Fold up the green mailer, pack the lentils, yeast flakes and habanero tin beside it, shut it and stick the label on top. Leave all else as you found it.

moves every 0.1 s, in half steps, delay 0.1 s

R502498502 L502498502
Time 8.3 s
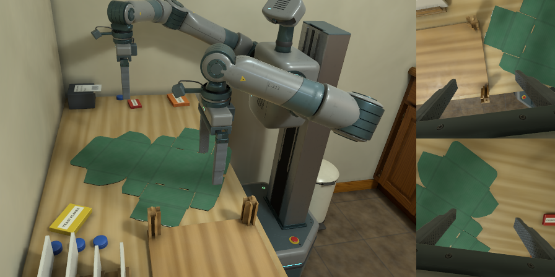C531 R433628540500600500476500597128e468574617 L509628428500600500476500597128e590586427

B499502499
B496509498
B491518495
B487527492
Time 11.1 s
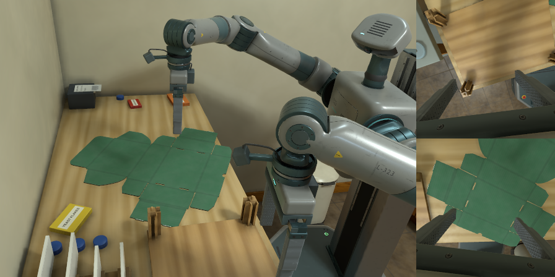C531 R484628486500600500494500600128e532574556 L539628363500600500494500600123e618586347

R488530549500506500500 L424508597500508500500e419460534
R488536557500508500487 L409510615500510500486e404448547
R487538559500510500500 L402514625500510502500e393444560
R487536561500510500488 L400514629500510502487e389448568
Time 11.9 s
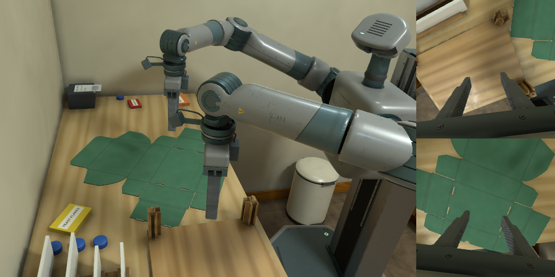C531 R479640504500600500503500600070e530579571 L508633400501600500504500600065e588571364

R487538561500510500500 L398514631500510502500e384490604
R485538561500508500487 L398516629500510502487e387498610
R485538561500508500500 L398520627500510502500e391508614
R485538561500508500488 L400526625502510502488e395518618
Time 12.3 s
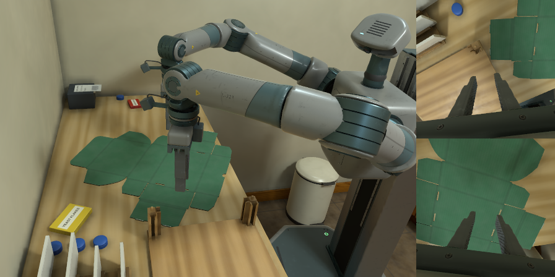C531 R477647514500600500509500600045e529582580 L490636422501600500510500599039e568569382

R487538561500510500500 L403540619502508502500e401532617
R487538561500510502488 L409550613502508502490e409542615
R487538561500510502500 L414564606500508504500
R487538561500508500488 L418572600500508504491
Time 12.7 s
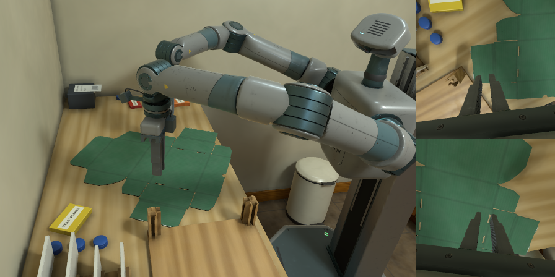C531 R474654524500600500515500599021e529586588 L473644442501600500516499599017e551572402

R487538559500508500500 L420580598500508504500
R485538559500508500492 L423582594500508502494
R488534551500508500500 L432574583500506502500
R491528543500508500500 L445562568500506502500
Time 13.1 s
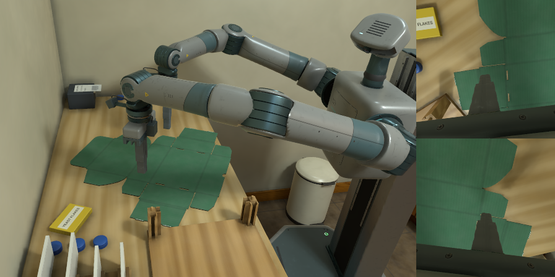C531 R471661535500600500520500598000e530590596 L459658459501600500520500598000e538584421

R496516526 L465536541
L485516519
R502498502
hold
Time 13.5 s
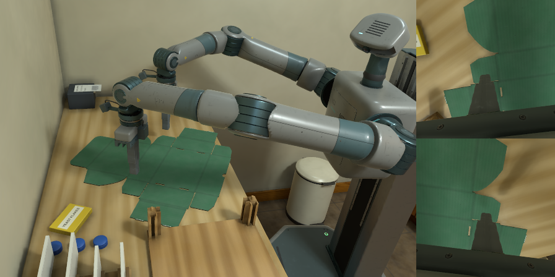C531 R470664539500600500522500597000e530592600 L453664466501600500522500597000e533593434

hold
R502498500
hold
R504496498 L504496498
hold
R504496500
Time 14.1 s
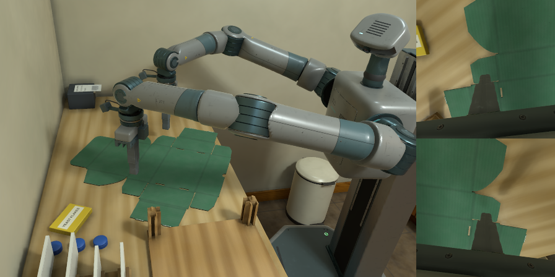C531 R470664539500600500522500597000e530592600 L453664466500600500522500597000e533593434

hold
L504498498
hold
hold
R502540498 L504540498e494522506
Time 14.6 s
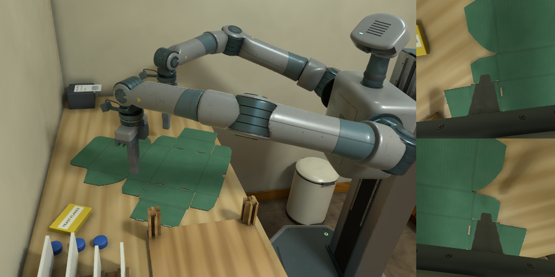C531 R470664539500600500522500597000e530592600 L453664466500600500522500597000e533593434

R502578496 L504578498e492538501
R502590496 L504590498
R502568498 L500566498
R502538498 L502538500
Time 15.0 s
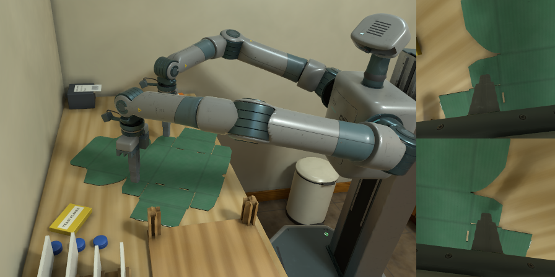C531 R470674539500600500522500597000e529597600 L453674466500600500522500597000e532597433

R504522500 L506522500500498502500
R500512504500494500500 L518512501500492502500
R493512510500486500500 L532512502500486500500
R487512517500476498500 L550512506500478498500
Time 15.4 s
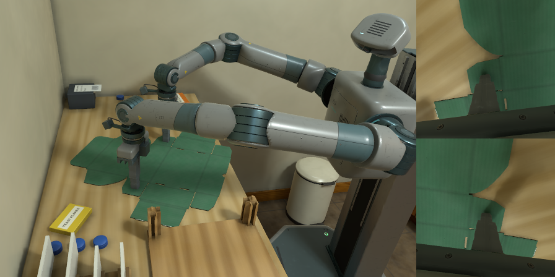C531 R470678539499600500522500598000e529600600 L454678466499600500521500598000e532599432

R480514521500468500500 L565512511500470498500
R476514524500464500500e496512494 L579512514500464498500e517462455
R476514522502460500500e496512494 L589514519500462498500e523456458
R478514520502462500500 L591514521500462496500e523458466
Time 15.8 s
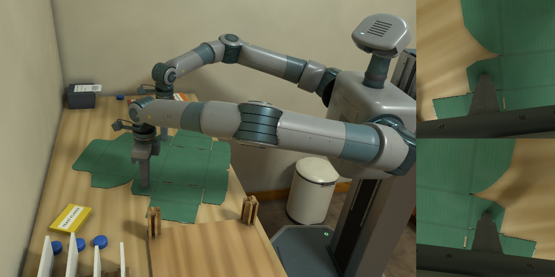C531 R468678541500600499505501600000e528601601 L463678467498600500505500600000e535593424

R483514515502464500500 L587514521500462496500e520464473
R487512511500468500500 L577514520500468496500
R489512509500474500500 L563512517500474496500e509490481
R493508508500484500500 L543508513500484496500e503506482
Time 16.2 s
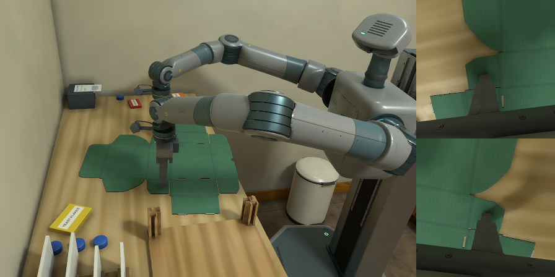C531 R465678544500600500484500599000e528602600 L476678470498600500483500599000e539584418

R496500506 L526502506e499514486
R497486512 L514486495
R494472522 L511472481
R493462544 L515462459
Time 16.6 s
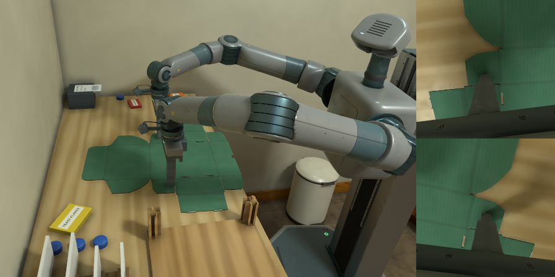C531 R463678545500600500477500597000e528602600 L481678471500600500476500597000e540584415

R489462559 L519464439
R489480569 L521482431
R487498561 L517498437
R491506539 L511506459500500500500
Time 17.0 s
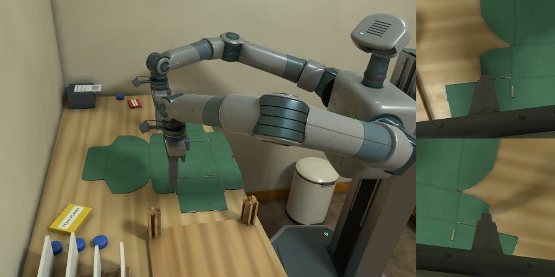C531 R461673554500600500477500597000e530600605 L483673463500600500476500597000e544581407

R496504520
hold
hold
hold
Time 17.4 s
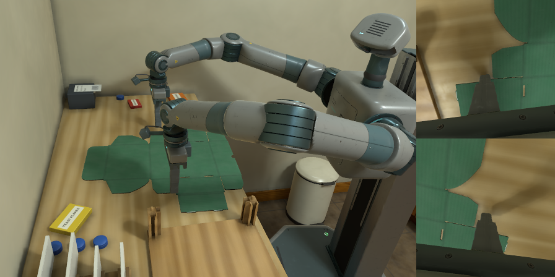C531 R460674559500600500477500597000e531601607 L485674458500600500476500597000e546582403

R510498499500506500500 L482496495500508500500e491508513
R516500497500512500500 L465498489500514500500e485518519
R516514495500512502500 L465514491500514500500e480526521
R511530493 L480530498
